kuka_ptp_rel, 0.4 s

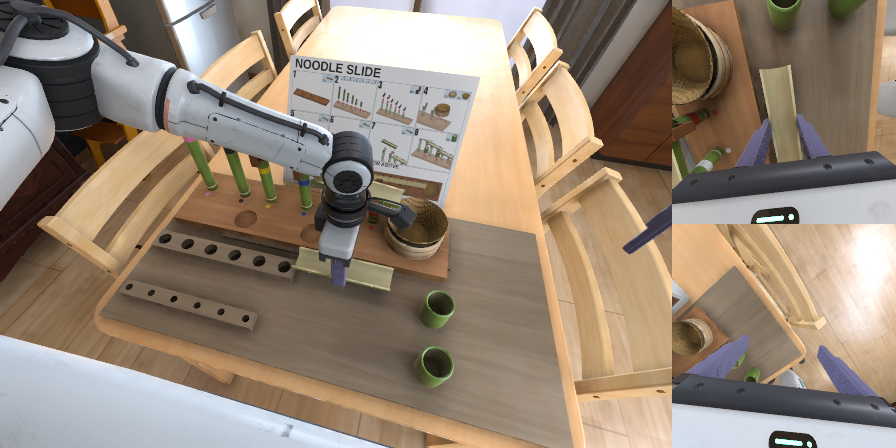R joints 123 71 -112 114 104 -95 88, 389 -343 971, 0 0 -100, -72 -70 0, 128. L joints 94 21 -115 99 90 -67 -14, 426 76 774, 0 1 -100, -100 2 0, 46. Torso joints 317. Base. Head 14 52. Camera 143 18 1279, 60 15 -79, 24 -97 0

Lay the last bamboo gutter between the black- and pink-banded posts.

R: PTP_REL {A1 -0.03, A2 0.01, A3 -0.01, A4 -0.07, A5 -0.01, A6 0.02, A7 -0.08}
L: PTP_REL {A1 7.57, A2 10.05, A3 2.91, A4 3.04, A5 5.78, A6 -7.82, A7 -8.79}
L: GRIP(36.4)
